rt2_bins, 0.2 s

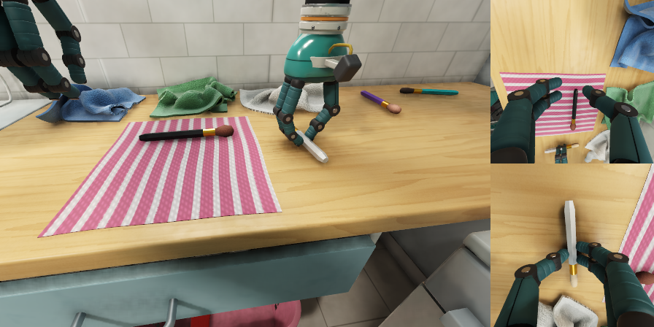R 493 -177 899, 0 0 -100, -7 100 0, 9, tips 0 -13 145, 12 13 146, -12 13 146. L 522 158 994, 14 0 -99, 99 -6 14, 30, tips 0 24 146, 12 -23 147, -12 -23 147. Base. Head -11 35. Camera 195 -17 1060, 80 -16 -57, -19 -98 0

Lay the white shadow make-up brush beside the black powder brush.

0 128 128 134 128 128 128 255 128 128 128 128 128 128 128 128 128 128 128 128 128 128 128 193 128 128 128 128 128 128 128 128 128 128 128 128 128 128
